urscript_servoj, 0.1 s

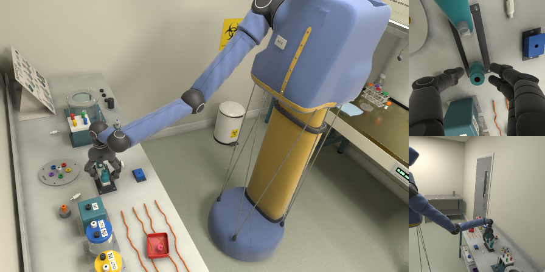R joints 41 -1 -17 53 73 -101 145, 927 -198 80, -2 0 -100, -91 42 2, 53, tips 0 -39 176, 15 36 178, -15 38 178. Torso joints 926. Base. Camera 1231 767 1137, -52 -58 -62, -81 57 14
servoj([0.7123, -0.0178, -0.2903, 0.9209, 1.2778, -1.7588, 2.5376])
rq_move(166)
set_thumb([0.000, -0.039, 0.176])
set_index([0.015, 0.036, 0.178])
set_middle([-0.015, 0.038, 0.178])
set_torso([0.926])
set_base([0.000, 0.000, 0.0000])

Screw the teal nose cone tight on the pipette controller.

servoj([0.7003, 0.0309, -0.3594, 1.0099, 1.2380, -1.8464, 2.5809])
rq_move(88)
set_thumb([0.000, -0.065, 0.176])
set_index([0.015, 0.063, 0.178])
set_middle([-0.015, 0.065, 0.178])
set_base([0.000, 0.000, -0.0001])
